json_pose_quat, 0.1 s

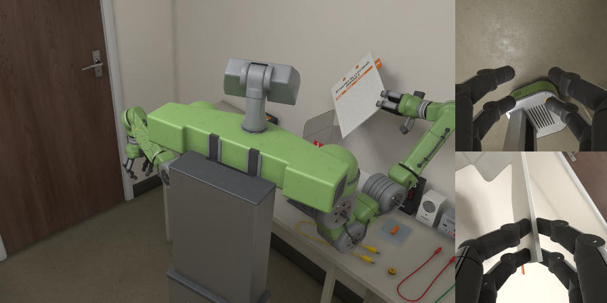R 626 -165 504, 40 89 -25, -69 46 56, 0, tips 18 -5 145, 18 9 146, -18 8 146, -18 -6 146. L 234 621 107, 0 0 -100, 90 -44 0, 33, tips 18 25 147, 18 -25 147, -18 -25 147, -18 25 147. Base. Camera -826 -470 1198, 70 45 -55, 55 -83 2
{"right": {"position": [0.626, -0.165, 0.504], "rotation": [0.390, -0.209, 0.761, 0.474], "gripper": 0.000, "thumb": [0.018, -0.005, 0.145], "index": [0.018, 0.009, 0.146], "middle": [-0.018, 0.008, 0.146], "ring": [-0.018, -0.006, 0.146]}, "left": {"position": [0.234, 0.621, 0.107], "rotation": [0.001, -0.849, -0.529, 0.001], "gripper": 0.033, "thumb": [0.018, 0.025, 0.147], "index": [0.018, -0.025, 0.147], "middle": [-0.018, -0.025, 0.147], "ring": [-0.018, 0.025, 0.147]}, "base": [0.000, 0.000, 0.000]}

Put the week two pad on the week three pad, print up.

{"right": {"position": [0.614, -0.107, 0.494], "rotation": [0.398, -0.139, 0.742, 0.522], "thumb": [0.018, 0.016, 0.132], "index": [0.018, -0.028, 0.121], "middle": [-0.018, -0.028, 0.121], "ring": [-0.018, 0.029, 0.120]}, "left": {"position": [0.234, 0.622, 0.106], "rotation": [0.000, -0.849, -0.529, 0.001], "gripper": 0.034}}
